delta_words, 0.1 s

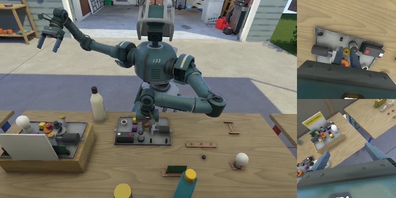R -554 335 878, -29 69 -67, -91 0 41, 110. L 4 641 572, -1 100 -1, -100 -1 -2, 22. Base. Camera 743, 1 61 79, 100 -2 0

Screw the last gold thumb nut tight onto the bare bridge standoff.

R right 0 L right 24 up 11 away 30 ccw 3 close 4 B500500500
